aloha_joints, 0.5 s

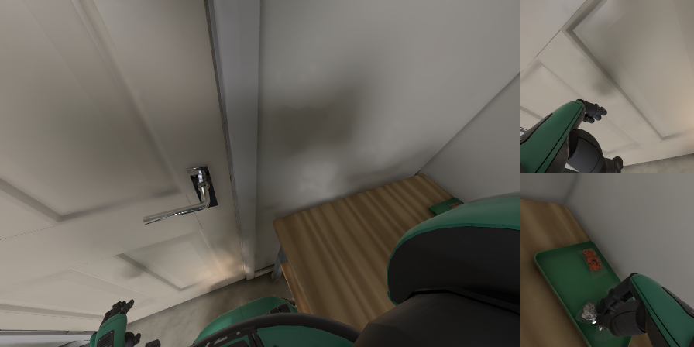R joints 9 23 91 84 5 -71 -24, 70 -786 811, -9 -3 -100, 33 -94 0, 0, tips 17 36 126, 24 50 125, 6 47 126, -10 40 58, -21 40 52. L joints -45 22 -4 114 -37 -27 67, 254 292 646, 17 5 -98, -95 -26 -18, 77, tips 15 -13 124, 21 -106 124, 4 -106 126, -13 -107 121, -21 -38 54. Torso joints 276. Base. Head -20 42. Camera 117 -29 1329, 63 -25 -74, -34 -94 3
[-0.780, 0.385, -0.064, 1.988, -0.654, -0.477, 1.168, 0.81, 0.015, -0.013, 0.124, 0.021, -0.106, 0.124, 0.004, -0.106, 0.126, -0.013, -0.107, 0.121, -0.021, -0.038, 0.054, 0.151, 0.406, 1.593, 1.460, 0.087, -1.233, -0.412, 0.00, 0.017, 0.036, 0.126, 0.024, 0.050, 0.125, 0.006, 0.047, 0.126, -0.010, 0.040, 0.058, -0.021, 0.040, 0.052, 0.276, 0.000, 0.000, 0.000, -0.352, 0.742]

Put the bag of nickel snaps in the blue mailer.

[-0.779, 0.385, -0.064, 1.987, -0.653, -0.478, 1.168, 0.81, 0.015, -0.014, 0.124, 0.020, -0.106, 0.124, 0.003, -0.106, 0.125, -0.012, -0.106, 0.122, -0.021, -0.038, 0.054, 0.165, 0.438, 1.564, 1.587, 0.067, -1.385, -0.370, 0.00, 0.022, 0.087, 0.095, 0.016, 0.027, 0.113, 0.003, 0.025, 0.109, -0.010, 0.042, 0.056, -0.021, 0.041, 0.052, 0.276, 0.000, 0.000, 0.000, -0.351, 0.741]
